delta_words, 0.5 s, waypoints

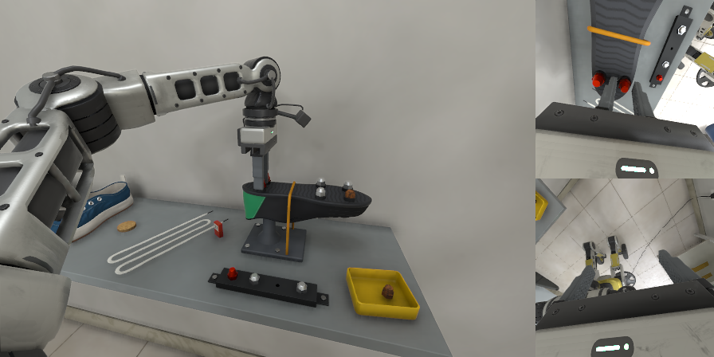R 371 12 -41, 0 100 0, 81 0 -59, 110. L -14 182 461, 0 100 0, -24 0 -97, 27. Base. Head 36 21. Camera 355, 0 36 93, 100 0 0

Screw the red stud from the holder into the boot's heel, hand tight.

R right 0 L right 0 cw 7 close 27 B500500500
